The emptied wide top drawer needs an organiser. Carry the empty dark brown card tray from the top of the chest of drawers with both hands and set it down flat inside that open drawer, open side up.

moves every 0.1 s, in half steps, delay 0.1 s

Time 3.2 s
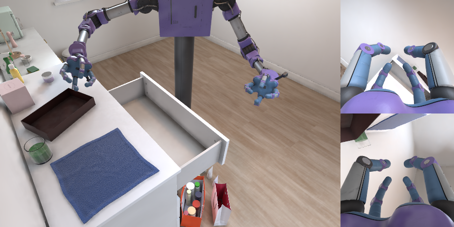C542 R387653477524505403548413508056t500462679i538500679m500538679r462500679 L602669466456472415514404525056t500538679i538500679m500463679r463500679

R486498486490530488500 L479516446504472530500
R486498488492530490500 L473516444506472530500
R486502488496530490500 L465516442510474528500
R488506490500530490500 L455516439514476528500
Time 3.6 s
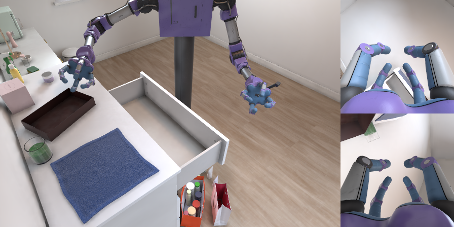C542 R383653474502498400543410503056t500462679i538500679m500538679r462500679 L598673454480469407530408525056t500538679i538500679m500462679r463500679

R488506490504530490500 L445514437518478530500
R488508490508530490500 L433516435522480530500
R490508492510524492500 L437510445520486524500
R494506494508516494500 L456506463514492514500
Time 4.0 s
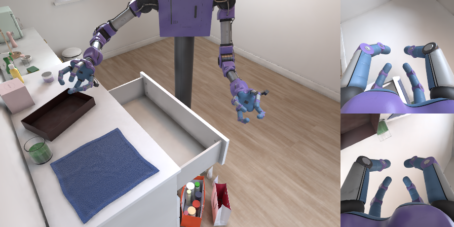C542 R380655472483504402536407490056t500462679i538500679m500538679r462500679 L586676441498479402545412518056t500538679i538500679m500462679r463500679

R498502498506508496500 L472506478510498506500
R500502498504506498500 L478506482508500504500
R498502498504506498500 L476504484508500506500
R498504496504506498500 L478502484508500506500
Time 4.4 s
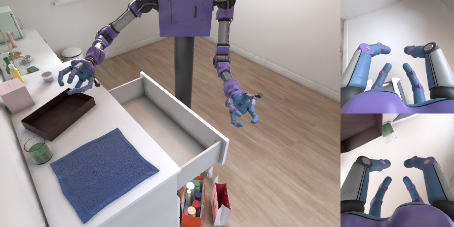C542 R380656471477508403533407485056t500462679i538500679m500538679r462500679 L580677437501485401549414513056t500538679i538500679m500462679r463500679

R496504496506506498500 L476502484508500506500
R496504498506506498500 L476502482508500504500
R496506496510508498500 L462504474512500508500
R496512492518512496500 L431502461520502512500
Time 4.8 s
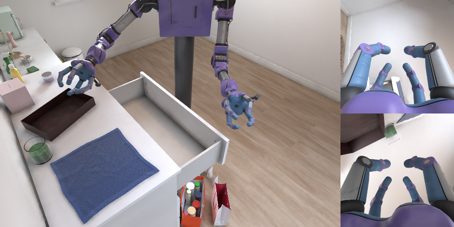C542 R379657471473513405531407479056t500462679i538500679m500538679r462500679 L575678433501492400553415508056t500538679i538500679m500462679r463500679

R494516488524514494500 L407504453528504514500
R498516488528514494500 L397502455532508512500
R500516490532510494500 L396500461534512508500
R504516490532506496500 L394498465534516506500
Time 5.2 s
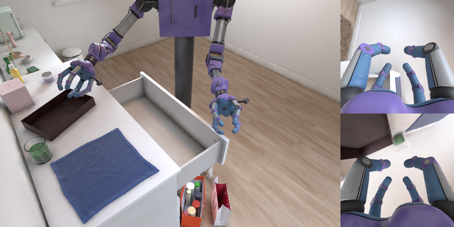C542 R378661469466532412524412459056t500462679i538500679m500538679r462500679 L554680424497513401559420488056t500538679i538500679m500462679r463500679

R504516492532504496500 L392496471534520504500
R508516492532502496500 L394494479534522504500
R508516492532500496500 L398492487534524502500
R510514494532498498500 L402492495534524500500
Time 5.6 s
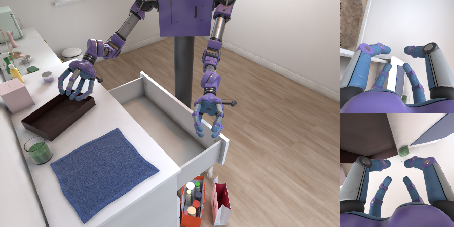C542 R379665467466552422522423440056t500462679i538500679m500538679r462500679 L531679419482535408557428461056t500538679i538500679m500462679r463500679

R510512498532496498500 L406490505534526498500
R512512500532494498500 L410488513532526498500
R512514500532492498500 L414486521532528498500
R512512500532492498500 L418486527530528498500
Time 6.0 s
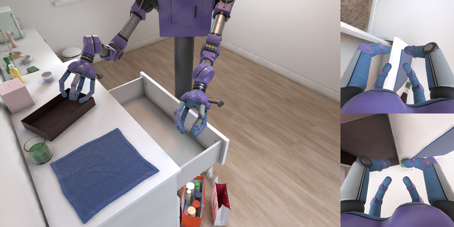C542 R382668468470569434524438425056t500462679i538500679m500538679r462500679 L511678422467555423547439436056t500538679i538500679m500462679r463500679

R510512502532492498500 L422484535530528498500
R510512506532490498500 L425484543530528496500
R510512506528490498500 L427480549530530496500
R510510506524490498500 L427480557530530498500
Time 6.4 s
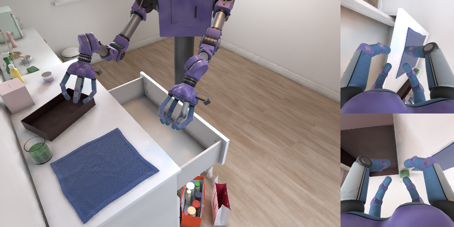C542 R384672469475582449529456415056t500462679i538500679m500538679r462500679 L494675432456570444530453417056t500538679i538500679m500462679r463500679

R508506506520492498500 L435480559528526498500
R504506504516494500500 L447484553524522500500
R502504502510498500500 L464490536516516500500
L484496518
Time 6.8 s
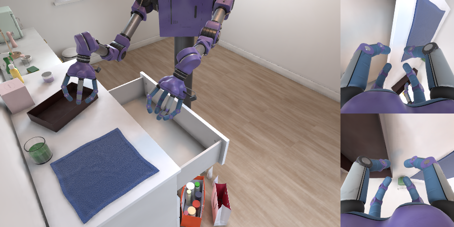C542 R386673470478588457533465412056t500462679i538500679m500538679r462500679 L482672443449578464516467407056t500538679i538500679m500462679r463500679

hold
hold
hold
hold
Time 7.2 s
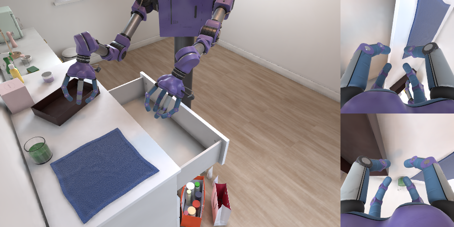C542 R386673470478588458533466412056t500462679i538500679m500538679r462500679 L482672444449578465515468407056t500538679i538500679m500462679r463500679

R500500524
R499502548
R497502568
R497504576500498498500 L500500500
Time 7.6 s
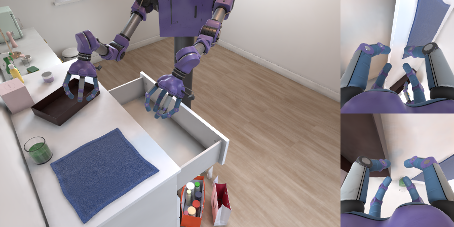C542 R385673479477588457533465412056t500462679i538500679m500538679r462500679 L482672444448578465515468407056t500538679i538500679m500462679r463500679

R497508580
R495516574t500506500i494500500m500494500r506500500
R495534544500498498500t500512500i488500500m500488500r512500500
R492550512t500512500i487500500m500487500r512500500
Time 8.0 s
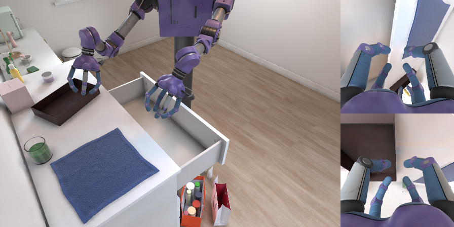C542 R385677492478587456533465413045t500468679i533500679m500533679r467500679 L482672444448578465515468407056t500538679i538500679m500462679r463500679

R492552494t500512500i487500500m500487500r513500500
R494544490t500503499i495500498m500495498r505500498
R496534492t500508496i488500494m500488494r512500494
R496524494t500503499i495500498m500495498r504500498
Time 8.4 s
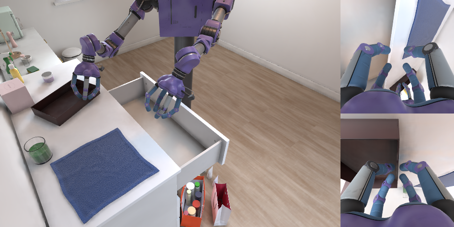C542 R383686491479588457534465413022t500479677i520500677m500520677r479500677 L482672444448578465515468407056t500538679i538500679m500462679r463500679

R498512496500498500500t500507497i490500496m500490496r509500496
Rt500509495i486500493m500486493r513500493
Rt500510495i485500492m500485492r515500492
Ri489500494m500489494r511501494
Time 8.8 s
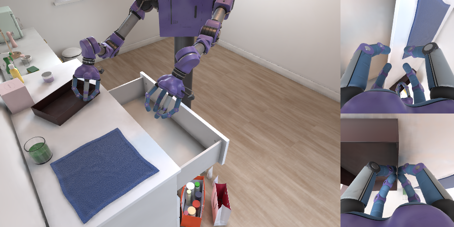C542 R383688490480588456534465413006t500486675i512500674m500512674r488499674 L482672443448578465515468407056t500538679i538500679m500462679r463500679

Rt500506497
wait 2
R508500502500496500500r509502495
R520500506500490500500
R534500512500480500500
R542502517500474500500
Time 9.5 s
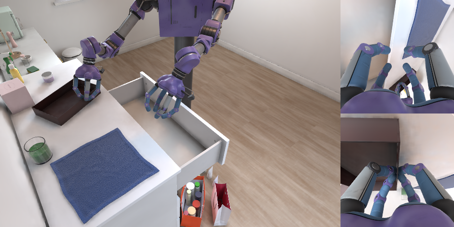C542 R386688491482588455539465415006t500486675i512500674m500512674r488499674 L482672443448578465515468407056t500538679i538500679m500462679r463500679

R552502523500468498500i489499493r510503494
R558502527500464498500
R560500529500462498500
R560500531500462498500
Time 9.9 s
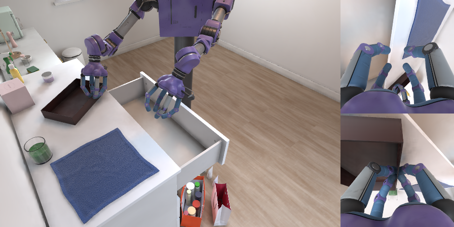C542 R397688496493587452557464426005t500487675i512501674m500511674r488499674 L482672443448578465515468407056t500538679i538500679m500462679r463500679

R558502533500462498500
R556502533502462498500t500505497r510504494
R556502531502462496500
R556502529502462496500
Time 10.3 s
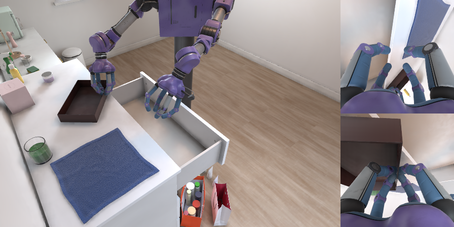C542 R410688503506588452575464444005t500487675i512500674m500511674r488499674 L482672444448578465515468407056t500538679i538500679m500462679r463500679

R554500527502462498500
R554502523500460498500
R556502517500460498500
R556502515502462498500i489498493
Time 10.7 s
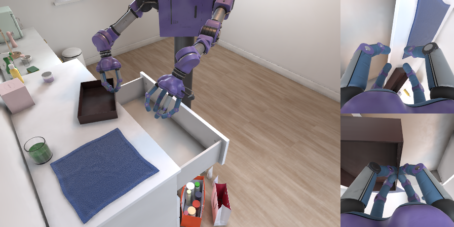C542 R422688509520587456587463467005t500487675i512500674m500512674r488499674 L482672443448578465515468407056t500538679i538500679m500462679r463500679

R558502505502462498500m499490493
R558500497502462498500
R560500485502464498500r510504494
R562500471502464498500
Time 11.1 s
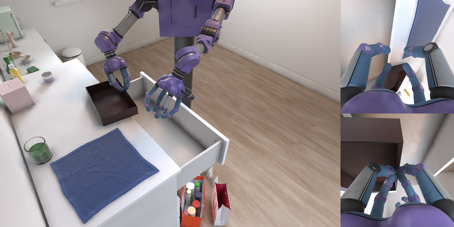C542 R435688510532587464592462491005t500487675i512500674m501512674r488499674 L482672444449578465515468407056t500538679i538500679m500462679r463500679

R563502451502466500500m499490494r510505494
R563502435502468500500
R555500431500476500500
R541500437500484500500
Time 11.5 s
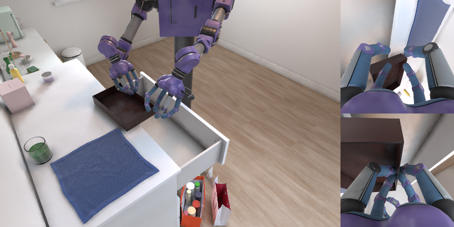C542 R448688500541587474591461513006t500487675i512500674m501512674r488499674 L482672443449578465515468407056t500538679i538500679m500462679r463500679

R525500452500492500500
R518500466500496500500
R508500482
hold
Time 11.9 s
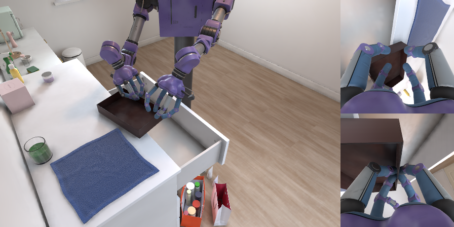C542 R454688491543587477590461519005t500487675i512500674m501512674r488499674 L482672443449578465515468407056t500538679i538500679m500462679r463500679

hold
hold
Rr509505494 L494518502
L490538504502502502500t500494500i494500500m500506500r506500500
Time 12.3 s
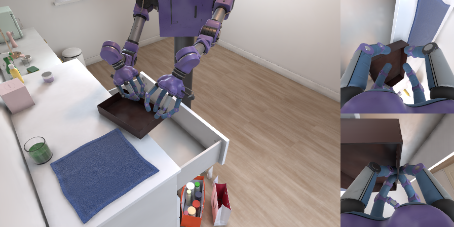C542 R454688490543587476590461519005t500487675i512500674m501512674r488499674 L482673444448578465515468407056t500538679i538500679m500462679r463500679

L488552504502504504500t500488500i488500500m500512500r512500500
Rm498489493 L492550502502504504500t500488500i487500500m500513500r513500500
L494546502t500488500i487500500m500513500r513500500
Rr509506494 L498538502t500496498i494500497m500506497r506500497
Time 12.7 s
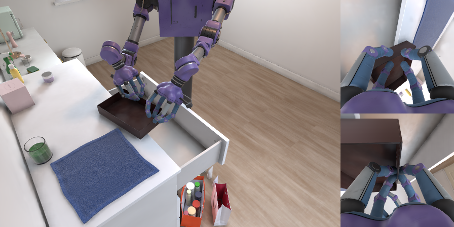C542 R453688491542587476590461519005t500487674i512500674m501512674r488500674 L479683444446578467513470406030t500524679i525500680m500475680r476500680

L500530502t500496500i495500499m500505499r505500499
L500522500t500496498i494500497m500506497r506500497
Rr509506495 L500512498t500491496i487500494m501513494r513500494
Lt500488493i482500490m501519489r519500489
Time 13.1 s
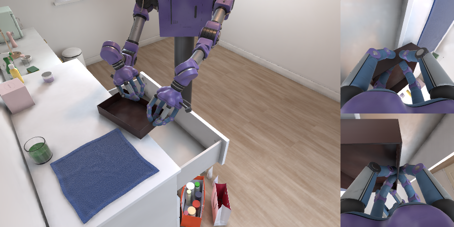C542 R454688490543587476590461519006t500487674i512500674m501512674r488500674 L479688445446578467513470406016t500518677i516500676m499482677r483499677

hold
Lm501513493
Lt500496498
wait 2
R500492500 L502488498r512501493
R504482502 L504478498500500498500i490498494m502512493
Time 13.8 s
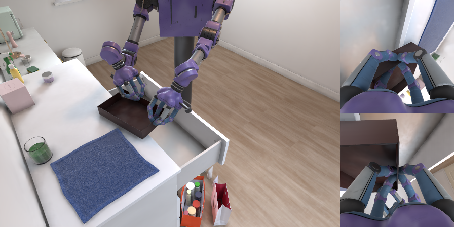C542 R454688490543587476590461519006t500487674i512500674m501512674r488500674 L479688445446578467513470406007t500513674i512501674m499487675r487499674

R522468504500506500500 L516466496500504498500
R540460505500510502500 L528458496498506496500
R560462507500514502500 L542460493498508494500
R572472509500516502500 L548470493498512494500
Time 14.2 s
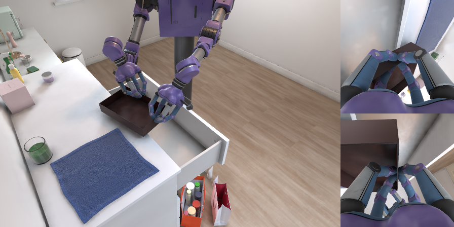C542 R460681491541587474591462515006t500487674i512500674m501512674r488500674 L483682444447579468510468406006t500513674i512501674m499487675r487499674

R578482509500518500500 L552478493496514496500
R582488509500518500500 L554486493496514496500
R582492509500518502500 L552490495496514496500
R580494507500516502500 L552492495496514498500r512501493
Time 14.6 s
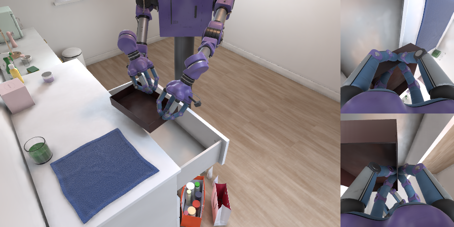C542 R476678493537587468592462503006t500487675i512501674m500512674r488500674 L493678443448580471500466406006t500513674i511501674m499487675r487499674

R568498507500514500500 L544496495496512498500m502511493
R550500505500512500500t501504498m497489493 L532498498498508498500
R526500504t501504498r510506494 L516496498
L508496498500502500500
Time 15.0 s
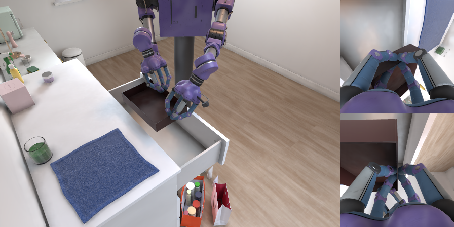C542 R488677494533587465592462494006t500487675i512501674m500512674r488500674 L501677443447580473492464407006t500513674i511501674m499487675r488499674

Rt501504497 L502498498
Rt501504497
Rt501504497
R496508504t501504498 L498504502
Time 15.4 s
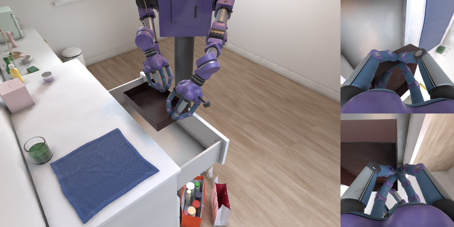C542 R489677494533587465592462494006t500487674i512501674m500512674r488500674 L501677443447580474492464407006t500513674i511501674m499487675r488499674

R490522512500502500500t501504498 L492518510
R486540520500502502500t501504498 L484536518498500500500
R482558526498502502500 L480556522
R482574526498502502500t501504497 L480572522498500500500
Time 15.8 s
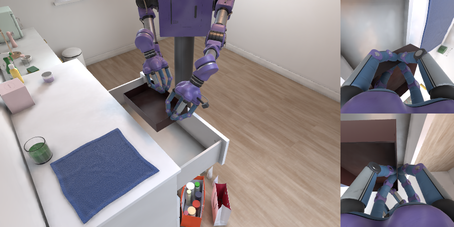C542 R487683496532588464593463492006t500487675i512500674m500512674r488500674 L499683446447580473492463407006t500513674i511501674m499487674r488499674

R484584522t501504497 L482582520498500498500m503511493
R486590514500500502500 L488588514
R488594510t501504498 L492592508498498498500
R488596506498498502500t501504498 L496594506498496500500t500501500i496498498m502505497r506501497
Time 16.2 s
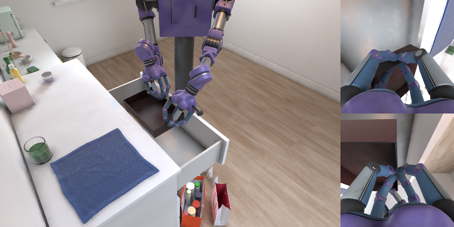C542 R485700500531588463593464492006t500487674i512500674m500512674r488500674 L496700449448581473491463408006t500513674i511501673m499487674r488499674

R488596504t501504498 L498592504496494500500
R488594502498496504500t501504498 L500592504496492498500
R484592502498494504500t501504497 L498590504496490498500t500499499
R484586502498494502500t501504497 L496582504498490498500
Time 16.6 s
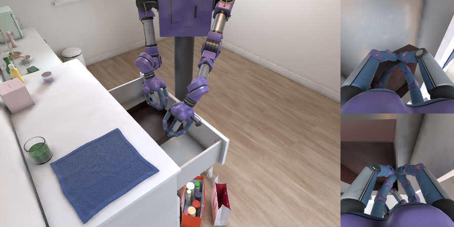C542 R483719501531588463593465494006t500487675i512501674m500512674r487500674 L496719450450581469495461408008t500514675i512501674m499487675r488499675

R486574502498496502500t501504497 L496570504498492498500t500499500r506501497
R488562502498496502500t501504498 L498556502498494498500t500498500i494498497m502506497
R490550502t501504498 L500546502498496500500t500499500i495498497m502505497
R494538502498498502500t501504498 L500534500498498500500
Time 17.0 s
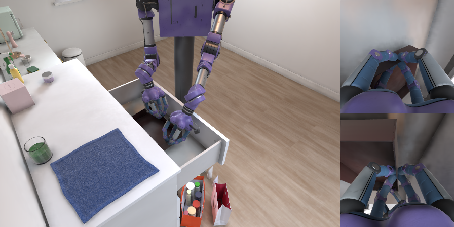C542 R480734501531588463594466497006t500486675i511500674m500512674r487500674 L495734451452581465499460408008t500514675i512501674m500487675r488499675

R498528502t501504498 L500524498498498500500t500498499i494498496m502507496r507501496
R498516500t501504498 L500514498t500497498i492498495m502509495r509502494
R496508500t501504498i490497494 Lt500496498i490499494m502511494r510502494
Rt501504498 Lt500496497i489499493m502512493r511502493
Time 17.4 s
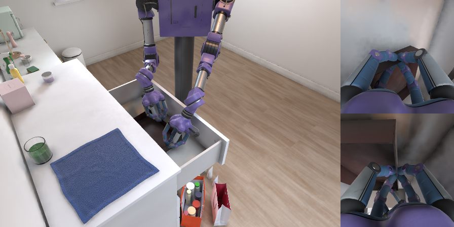C542 R480738501531588463594466498006t500487675i511500674m500512674r487500674 L495738451452580464500459409007t500513674i512500674m500487675r488499674

Rt501504498
Rt501504497 Lt500496498
Rt501503498i492498495m498492495r508504495 L502500500t500497498i492499495m501508495r508501495
Rt500501499i497499498m499497498r503502498 Lt500499500i497499499m501503499r503500499
Rt500499500i501500500m500501500r499500500 Lt500501500i501500500m500499500r499500500
Rt500497500i503500500m500503500r497500500 Lt500503500i503500500m500497500r497500500
